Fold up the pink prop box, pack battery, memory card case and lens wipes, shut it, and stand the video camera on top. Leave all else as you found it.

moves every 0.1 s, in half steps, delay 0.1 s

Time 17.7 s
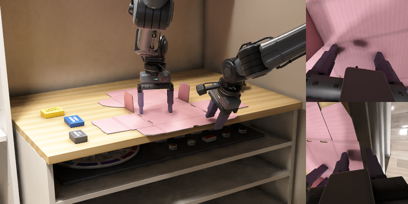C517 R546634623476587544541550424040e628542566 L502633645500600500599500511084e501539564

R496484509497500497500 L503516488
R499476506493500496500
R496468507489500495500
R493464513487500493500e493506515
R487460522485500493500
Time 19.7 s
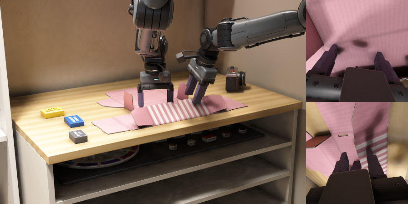C517 R531623649473593523541533415041e609545577 L502633645500600501599500512084e501540563

R508496492504500499500
R515480477505500495500
R523474460506500493500
R528476447508500492500
R531490441508500490500
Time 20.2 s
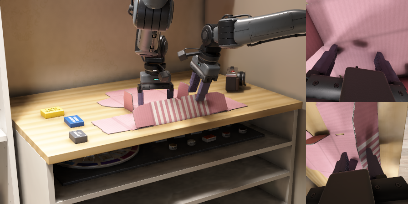C517 R535618644477594526542534416041e613545575 L502633645500600501599500512084e501540563

R531498443507500487495 L502514490
R527482461e533500507 L501504494
R527462481499500496500 L502492500498502500460
R543458499 L504476499500500500460
R557466511497500497500 L503460497500500500460
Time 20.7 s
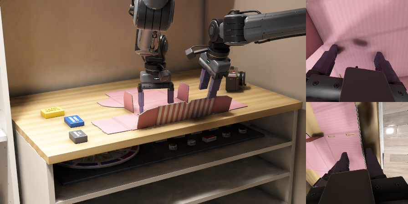C517 R543612634483594529545534417035e624545576 L502631645500600500599500512084e501540563

R570486517 L504458482
R573504520498500498500 L503454478500498500500
R564510518 L496456471502488498460
R548508515498500500500e524488477 L493458466504476499500
R525504508e514494491 L488464462507454497500
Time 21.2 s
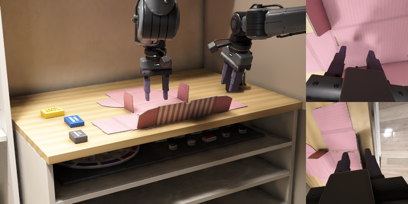C517 R561610638485595527545531416036e635542570 L502619639501600501598499518044e504544553

R509502504e505498497 L486468460510436494500
Re498500500 L481472455512428492500
L482474453511428494500
L482480453511428494500
L484484453511428494500
